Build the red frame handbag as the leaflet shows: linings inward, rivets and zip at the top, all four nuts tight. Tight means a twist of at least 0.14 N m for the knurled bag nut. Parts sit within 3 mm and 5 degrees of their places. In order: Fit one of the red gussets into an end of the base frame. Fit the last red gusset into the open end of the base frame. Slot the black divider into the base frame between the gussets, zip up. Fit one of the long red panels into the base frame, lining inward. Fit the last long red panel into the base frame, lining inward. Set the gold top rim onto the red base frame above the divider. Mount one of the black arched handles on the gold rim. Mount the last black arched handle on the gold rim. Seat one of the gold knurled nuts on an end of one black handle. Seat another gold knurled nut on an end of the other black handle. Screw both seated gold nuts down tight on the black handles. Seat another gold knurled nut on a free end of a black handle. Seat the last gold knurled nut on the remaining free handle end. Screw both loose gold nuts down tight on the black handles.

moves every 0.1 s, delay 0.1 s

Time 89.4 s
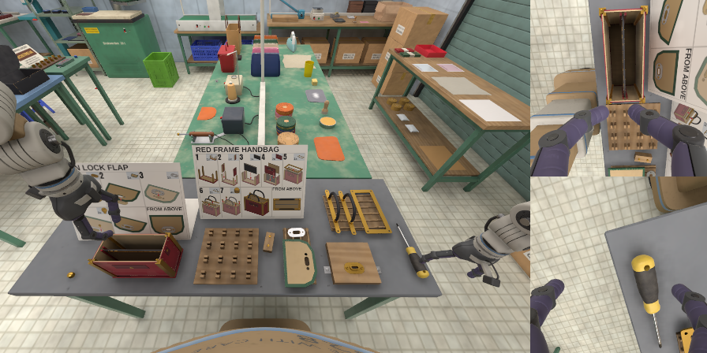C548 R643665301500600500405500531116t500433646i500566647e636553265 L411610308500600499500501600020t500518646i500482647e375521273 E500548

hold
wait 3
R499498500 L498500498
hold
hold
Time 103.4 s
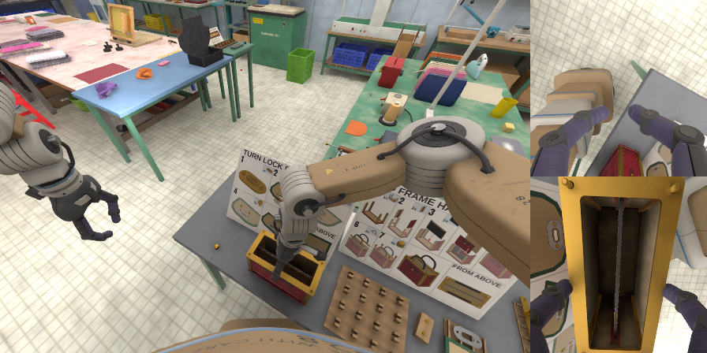C548 R517649302498600501449500414094t500443646i500554646e564552302 L411610307500600499500501600020t500518646i500482647e376521273 E500548

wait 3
Rt500510501i500485501
Rt500501500i500500501
Rt500498500i500502500
Rt500496500i500504500
Rt500492500i500509500
Ri500508500
Rt500498500i500505500
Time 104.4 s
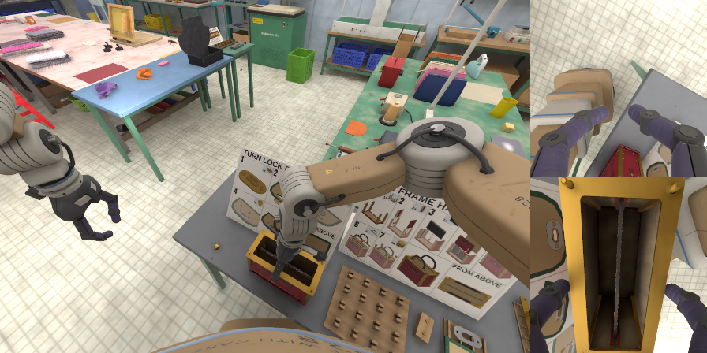C548 R517649302498600501449500414108t500436646i500561647e564552303 L411610307500600499500501600020t500518646i500482647e376521273 E500548

Ri500501500
Ri500499500
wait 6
R501498498
hold
hold
hold
R502488499t500511500i500488500
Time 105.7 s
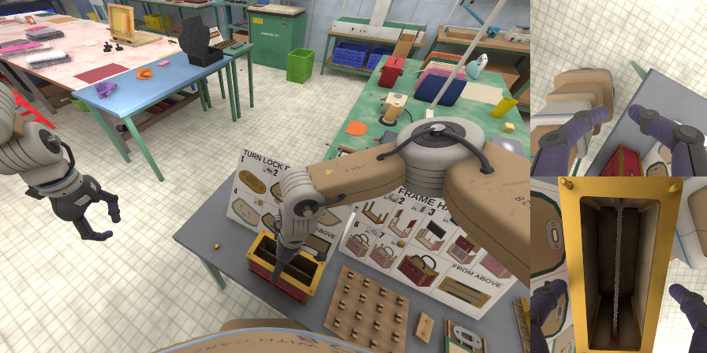C548 R517649302498600501449500414110t500436646i500563647e564551303 L411610307500600499500501600020t500518646i500482647e376521273 E500548

R502477499
R505466499t500510500i500488500
R512462498500502500500t500506500i500488500
R527472496499508500500t500504500i500488500
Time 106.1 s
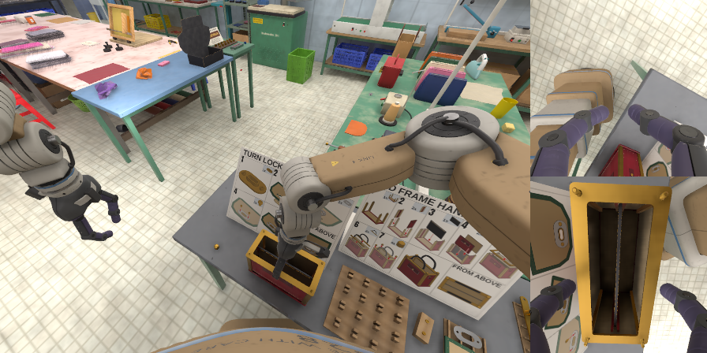C548 R518639302498600501449500414087t500447646i500551647e568544304 L411610307500600499500501600020t500518646i500482647e376521273 E500548

R542488495499514500500t500505500i500488500
R552499495499516500500t500507500i500488500e548498497
R556503495499517500500t500508500i500488500e551500493
R556505494499517499500t500509500i500488500e552502489
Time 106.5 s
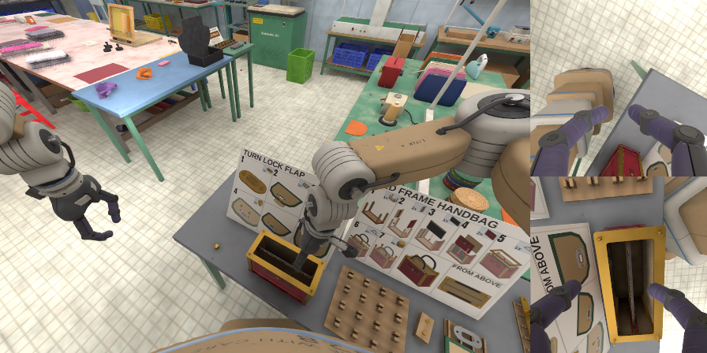C548 R535634300498600501434499425065t500454646i500536647e587542302 L411610307500600499500501600020t500518646i500482647e376521273 E500548

R556505493499517499500t500509500i500488500e550502485
R555505494499516499500t500512500i500494500
R555505494500516500500t500512500i500495500
R556505494500517500500t500512500i500496500
